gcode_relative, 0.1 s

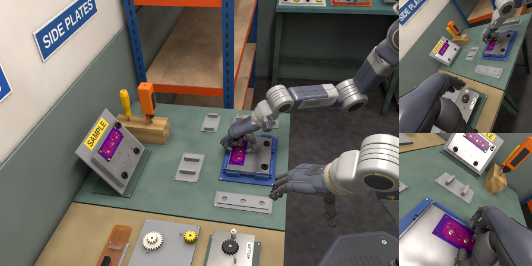R 553 -211 16, 5 9 -99, 96 -27 2, 26, tips 16 18 107, 16 76 108, 6 44 69, -10 41 62, -21 39 56. L 480 221 252, 0 0 -100, -62 78 0, 96, tips 15 12 123, 21 -106 124, 4 -106 125, -13 -107 122, -28 -104 102. Base. Camera 702 708 864, -2 -78 -63, -100 7 -6

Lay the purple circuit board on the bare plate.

T1 G91 G1 X0.0 Y0.0 Z0.0 A0.0 B0.0 C0.0 S28.8
T1 M100 (thumb) -1.0 -1.0 1.0
T1 M100 (index) 0.0 1.0 0.0
